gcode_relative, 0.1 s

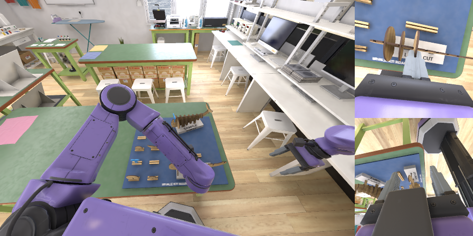R 404 -381 243, -10 41 -91, -97 -24 0, 70. L 340 -10 172, 44 11 -89, 24 -97 0, 3. Base. Camera 127 15 761, 65 13 -75, 20 -98 0

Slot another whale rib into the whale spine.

T2 G91 G1 X0.1 Y0.0 Z-9.9 A0.0 B0.0 C0.0 S0.0
